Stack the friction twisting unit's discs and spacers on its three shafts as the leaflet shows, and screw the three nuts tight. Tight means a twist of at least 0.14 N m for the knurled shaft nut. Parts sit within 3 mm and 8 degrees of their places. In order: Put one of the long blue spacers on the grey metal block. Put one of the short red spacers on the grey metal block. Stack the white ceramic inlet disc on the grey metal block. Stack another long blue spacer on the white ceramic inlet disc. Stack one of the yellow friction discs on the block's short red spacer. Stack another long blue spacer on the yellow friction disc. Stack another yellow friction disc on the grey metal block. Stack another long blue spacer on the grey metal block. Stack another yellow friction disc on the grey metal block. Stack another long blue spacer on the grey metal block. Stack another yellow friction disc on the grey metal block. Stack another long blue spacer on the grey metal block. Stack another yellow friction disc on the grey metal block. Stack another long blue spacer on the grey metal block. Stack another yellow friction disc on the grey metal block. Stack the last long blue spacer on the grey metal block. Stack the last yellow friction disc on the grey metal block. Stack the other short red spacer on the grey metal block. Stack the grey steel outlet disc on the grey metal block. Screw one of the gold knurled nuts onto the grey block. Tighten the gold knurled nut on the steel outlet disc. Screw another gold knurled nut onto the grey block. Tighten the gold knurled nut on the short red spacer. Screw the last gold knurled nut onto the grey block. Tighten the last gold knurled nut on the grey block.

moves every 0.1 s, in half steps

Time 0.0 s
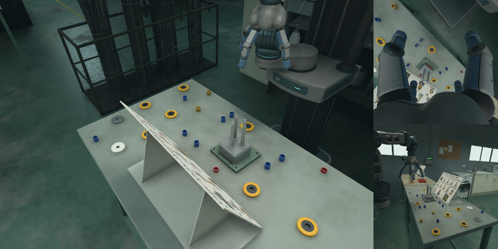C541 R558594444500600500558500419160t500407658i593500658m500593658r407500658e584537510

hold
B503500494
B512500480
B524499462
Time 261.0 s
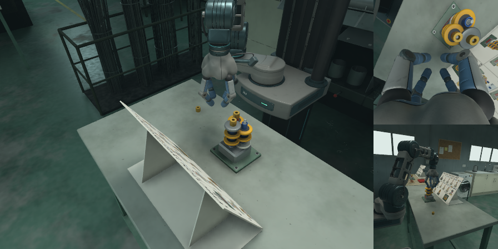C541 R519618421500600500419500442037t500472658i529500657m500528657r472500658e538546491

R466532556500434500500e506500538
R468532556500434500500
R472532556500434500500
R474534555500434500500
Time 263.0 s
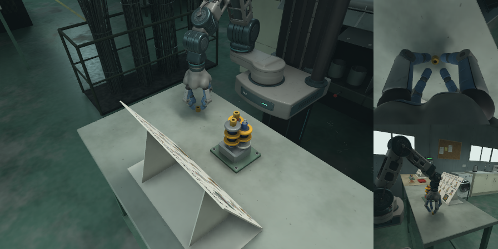C541 R503652462500600500562500422037t500472658i529500657m500528657r472500658e540545509

R498518502
R498524502t500503499i496500499m500496499r505500498
R498520502t500509496i487500494m500486494r515500493
R498514500t500503499i496500498m500496498r505500498
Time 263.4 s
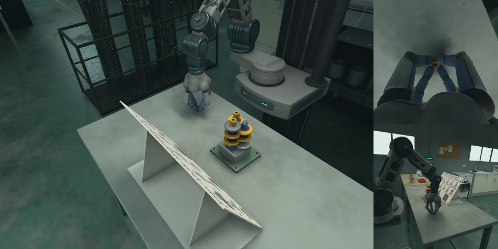C541 R503656463500600500562500422020t500480657i520500657m500520657r481500657e539546507

Rt500510496i487500494m500487494r513500494
Rt500515493i478500488m500477488r523500488
Rt500518490i473500484m500473484r527500484
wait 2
R500504500
R500500500
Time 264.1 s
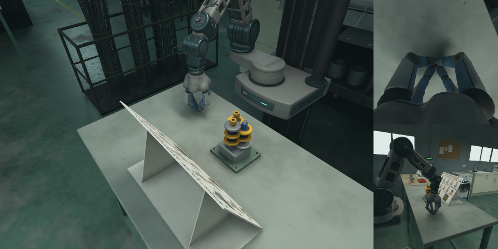C541 R503656463500600500562500422013t500484656i517500655m500516656r485500656e539546507

R500496500
R500488500
R502474498
R505458491
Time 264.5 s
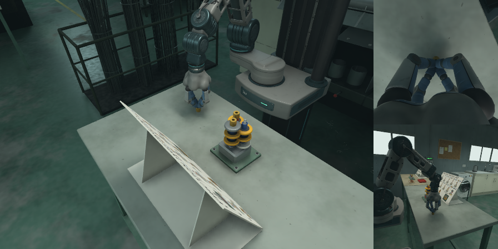C541 R503653462500600500562500422001t500490653i510500652m500510653r491500653e539546508

R511442477500490500500t500509495i484500490m500483489r516500489
R522428459502474500500i485500491m500484490r516500490
R530422444502458498500t500495503i504500503m500503502r497500502
R536424431500444498500t500501500i496500498m500495497r505500497
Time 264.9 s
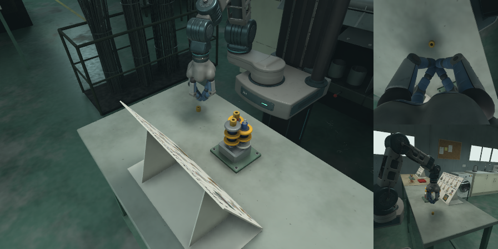C541 R508638453500600500578500437005t500487655i512500654m500512654r489500654e542543510

R540428425500436500500t500507496i487500493m500486492r514500492
R541432421500434500500t500497501i502500501m500502501r498500501
R543436417502434500500t500496502m500502502
R545442414502434500500i503500502
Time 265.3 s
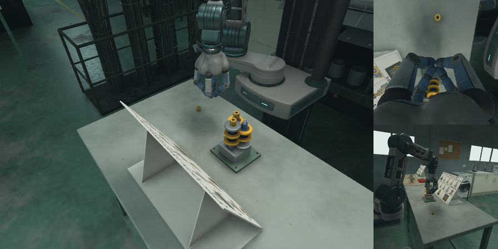C541 R517623437499600500598501480009t500485656i513500655m500513655r488500655e541542504

R548448410500434498500t500501500i499500500m500498499r502500500e489510443
R550452408500434498500t500505497i492500496m500492495r508500496
R550458408500434500500t500498502i504500502m500504502r495500502
R549466404500434500500
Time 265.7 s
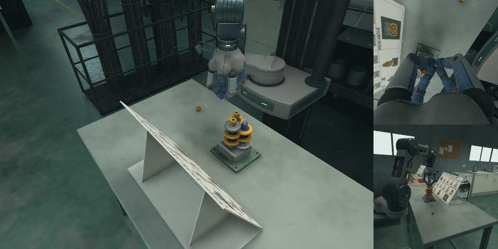C541 R527613418500600500596500527009t500485656i513500655m500514656r487500655e539544491

R541478421500448500500
R522490459
R505498491498494500500
hold
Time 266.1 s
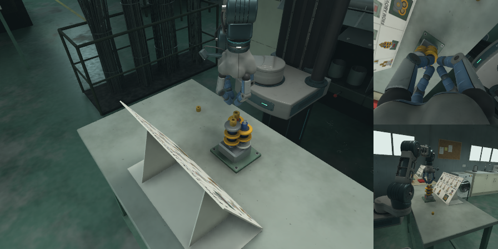C541 R531611410500600500590500543014t500483658i517500657m500517657r483500657e538545482

hold
hold
R492498517t500492500i508500501m500508500r492500501e500480514
R482496536500502500500t500488500i512500501m500512500r488500501e502478532
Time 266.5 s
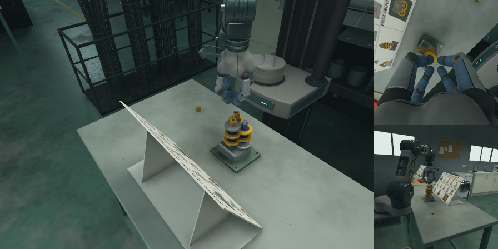C541 R530611412500600500590500543022t500479658i521500658m500520658r479500658e538544483

R470510558500514500500i510500500r490500500
R462528573500528500500
R459538579500536500500
R457544581500538500500
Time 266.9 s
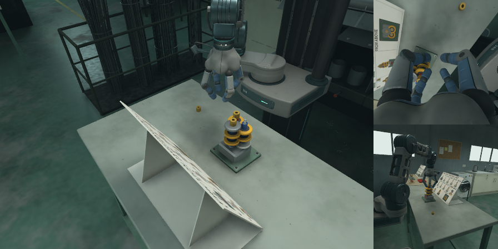C541 R522617427500600500597500524038t500471658i528500657m500528657r472500657e539541495

R457550581500538500500
R459552581500538500500
R459554579500538500500
R460556577500538500500
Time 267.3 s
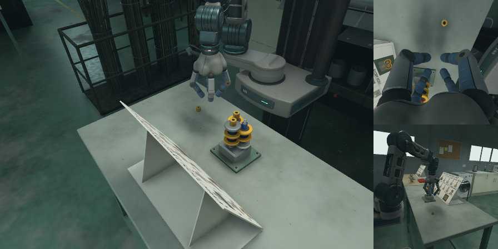C541 R513628444500600500600500497038t500471658i528500657m500529658r471500657e541540506

R460560575500538500500
R462564573502538500500
R467570564500538500500
R472572556500534500500e494514503
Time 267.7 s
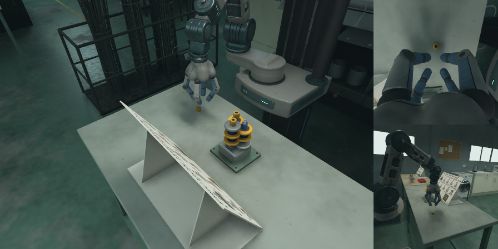C541 R506643458501600500595499470038t500471658i528500657m500529658r471500657e541540510

R480566538500522502500
R490552521
R495530507
R498512504
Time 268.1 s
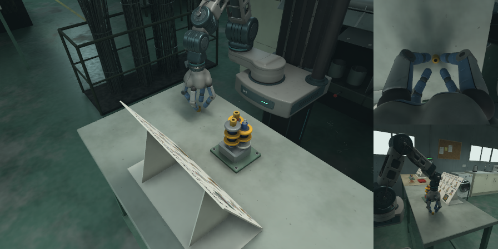C541 R504652462500600500593500463038t500471658i528500657m500529658r471500657e539543508

R500500502
hold
hold
R498512502t500512500i489500500m500488500r512500500
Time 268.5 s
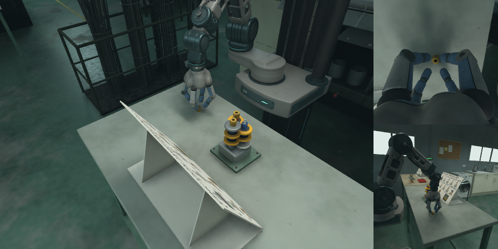C541 R504652463500600500593500463037t500472658i528500657m500528658r472500657e539543508

R496524504t500505498i493500498m500493498r507500498
R496526502t500504500i496500500m500496500r503500500
R500518500t500505500i496500500m500495500r504500500
R500508500t500504501i497500501m500497501r503500501
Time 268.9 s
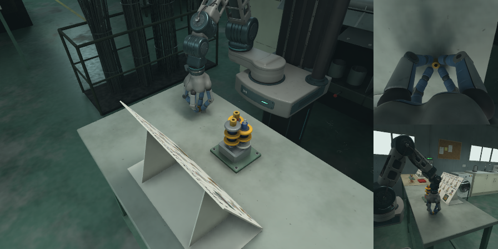C541 R503657463500600500593500463020t500481658i520500657m500520657r480500657e537544506

R500504500t500504500i496500500m500496500r504500500
Rt500505498i493500497m500493497r507500497
Rt500511494i485500492m500484491r515500492
Rt500513493i482500490m500481489r518500490
R500498500t500510495i485500492m500484491r515500492
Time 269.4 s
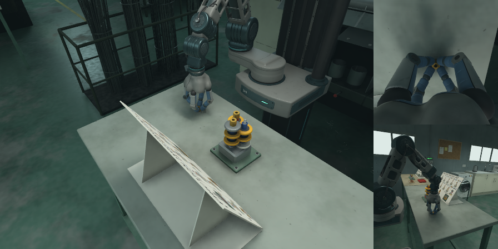C541 R503657463500600500593500463014t500484657i517500656m500517657r483500656e537544506

R500496500t500510495i485500492m500484491
R500492500t500507497i490500495m500488494r510500495
R500488500
R500480498
